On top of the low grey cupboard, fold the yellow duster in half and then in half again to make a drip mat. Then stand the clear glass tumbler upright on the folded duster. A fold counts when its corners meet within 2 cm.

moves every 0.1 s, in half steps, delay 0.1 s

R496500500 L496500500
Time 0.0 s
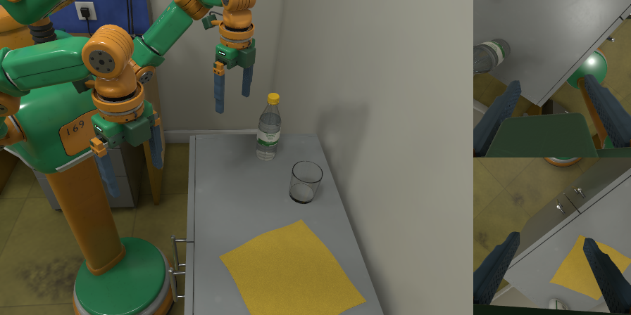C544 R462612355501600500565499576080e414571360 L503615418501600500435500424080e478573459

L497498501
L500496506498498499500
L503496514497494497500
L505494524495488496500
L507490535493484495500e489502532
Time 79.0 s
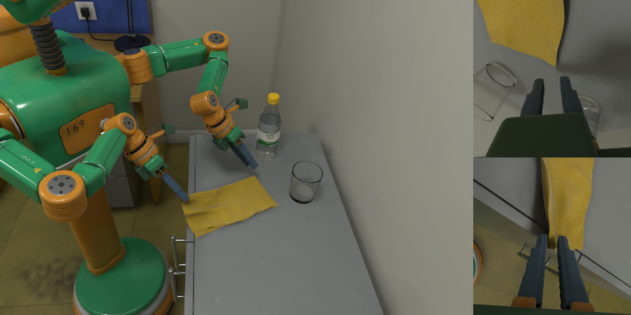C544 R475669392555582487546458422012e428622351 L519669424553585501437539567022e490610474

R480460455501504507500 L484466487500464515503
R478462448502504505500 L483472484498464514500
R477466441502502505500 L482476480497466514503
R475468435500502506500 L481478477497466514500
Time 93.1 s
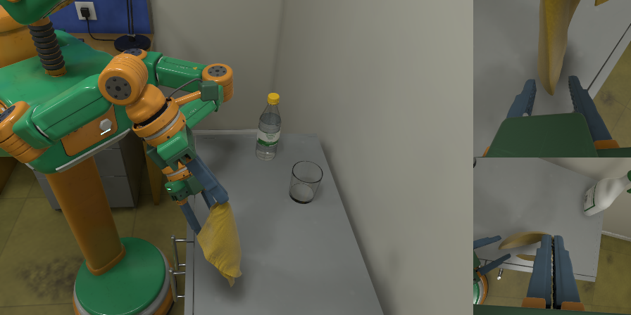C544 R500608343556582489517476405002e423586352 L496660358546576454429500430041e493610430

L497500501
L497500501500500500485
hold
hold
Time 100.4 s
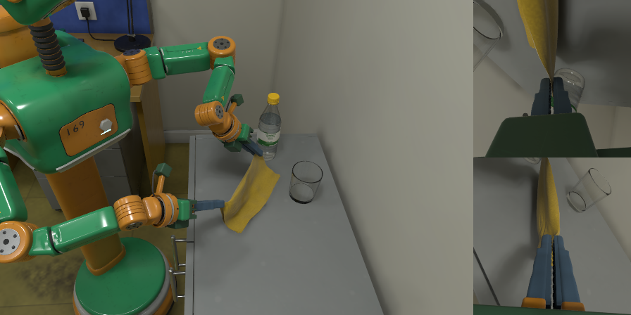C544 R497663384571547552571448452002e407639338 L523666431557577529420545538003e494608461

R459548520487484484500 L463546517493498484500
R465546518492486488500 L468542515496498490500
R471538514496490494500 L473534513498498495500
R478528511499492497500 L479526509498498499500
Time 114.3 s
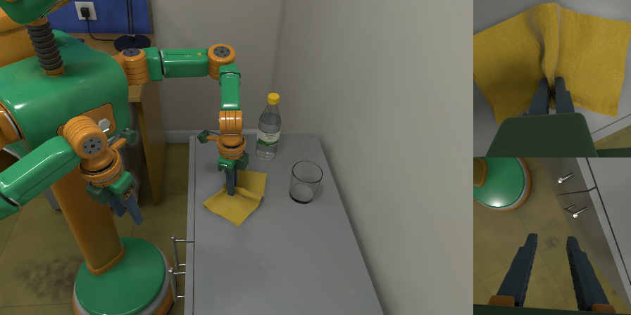C544 R452650362512599509589493455036e405607329 L506682408506600498459500409007e495612459

hold
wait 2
L500504504
L501492503
L500476500497500501500
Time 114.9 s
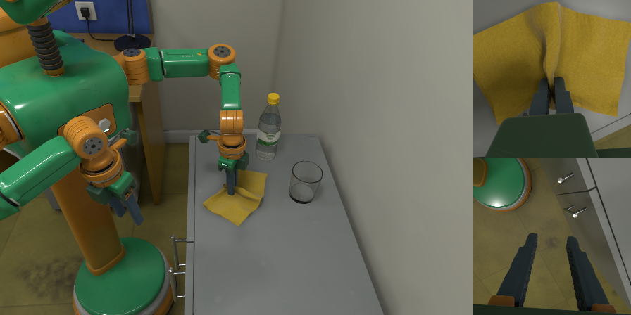C544 R452650362512599509589494455036e405607329 L506681408505600498459500409006e495612459

L496464500495498502495
L494464500495498502500
L494472498496498500500
L496484498497498501500
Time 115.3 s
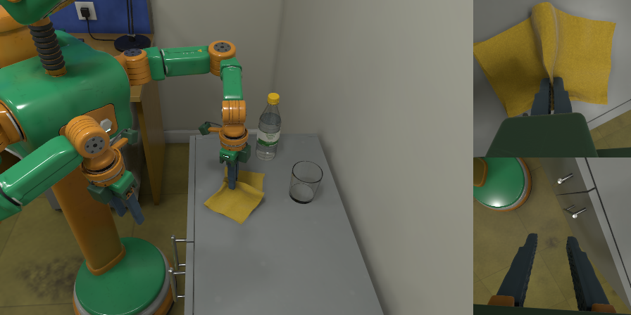C544 R452649362512599509589493455036e405607329 L506675408504600494460497408003e494610461

hold
L498500499
hold
hold
hold
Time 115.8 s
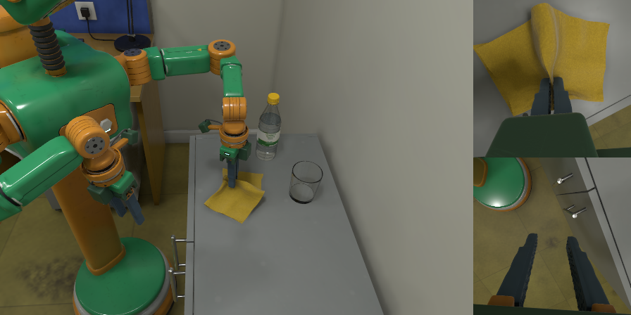C544 R452650362512599509589494455036e405607329 L506674408504600494461496408003e494610461

hold
L496482494495496502500
L494464489488492504500
L488452482480488507500
L484448476477482508500
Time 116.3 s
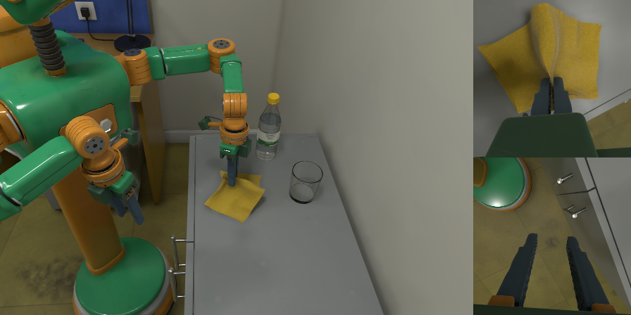C544 R452650362512599509589494455036e405607329 L505669406502599488464490407003e493609464

L482452471475478509500
L483460467473478508500
L481468466474478506500
L480472466474476506500
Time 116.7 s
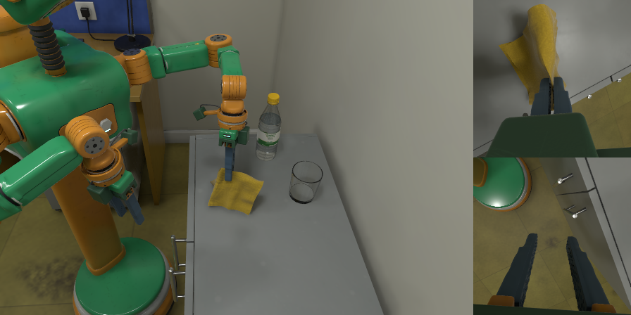C544 R452650362512599509589494455036e405607329 L503661401500596473477473406003e492608467

L481478468476476505500
L482484471479478504500
L488492482487486501500
L494496493
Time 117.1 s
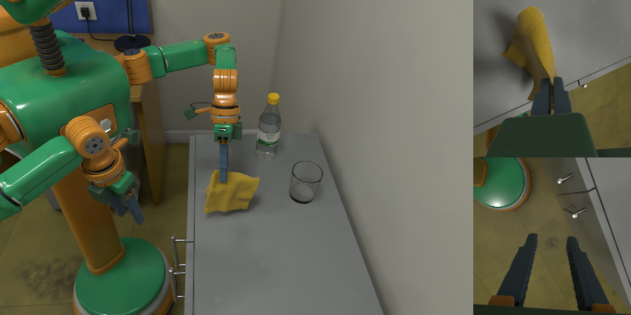C544 R452650362512599509589494455036e405607329 L499656394503590457494457410003e491608470

hold
hold
hold
hold
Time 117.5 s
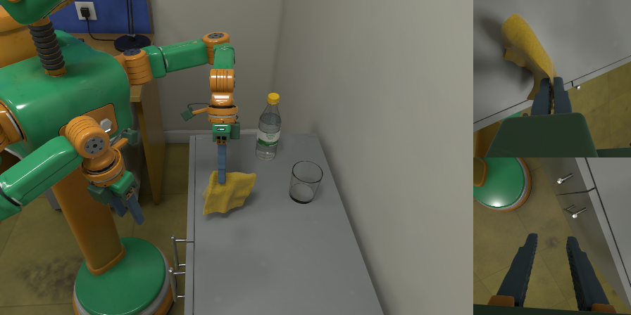C544 R452650362512599509589494455036e405607329 L499655393504589455496455411003e491608471

hold
hold
hold
hold
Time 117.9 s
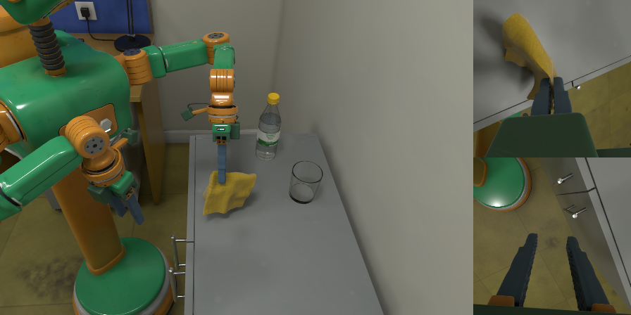C544 R452650362512599509589494455036e405607329 L499655393504589455496455411003e491608471

hold
hold
hold
hold
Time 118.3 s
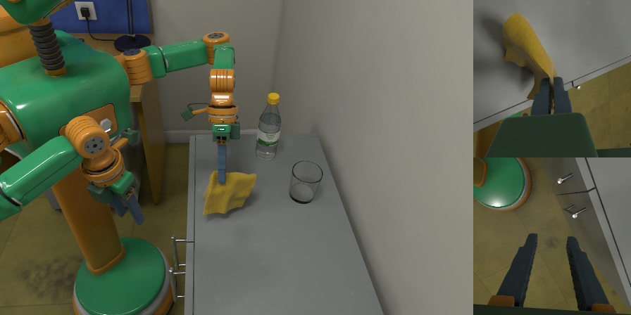C544 R452650362512599509589494455036e405607329 L499655393504589455496455411003e491608471

hold
hold
hold
hold
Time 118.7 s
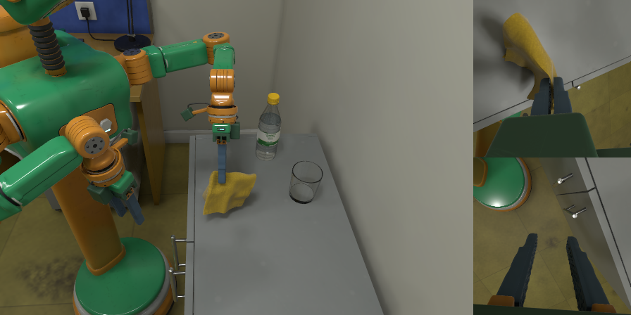C544 R452650362512599509589494455036e405607329 L499655393504589455496455411003e491608471

hold
hold
hold
hold
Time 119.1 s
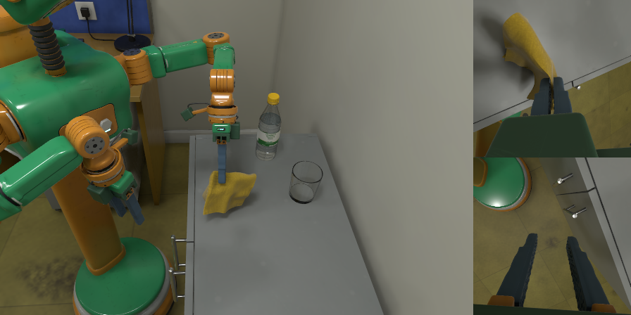C544 R452650362512599509589494455036e405607329 L499655393504589455496455411003e491608471

hold
hold
L500486496
L504472491
L514468477
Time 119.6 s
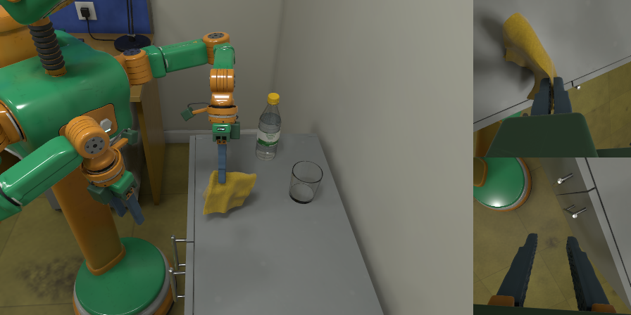C544 R452650362512599509589494455036e405607329 L499654393504589455496455411003e491607469

L520476467e512480461
L522488463
L522498468
L517502475
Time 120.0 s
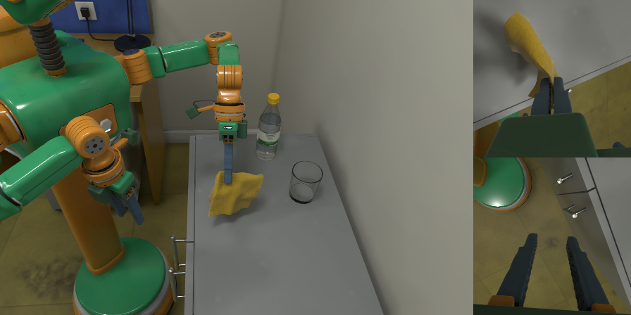C544 R452650362512599509589494455036e405607329 L503650387503589455496456411003e493605464

L512502481
hold
L499500497
hold
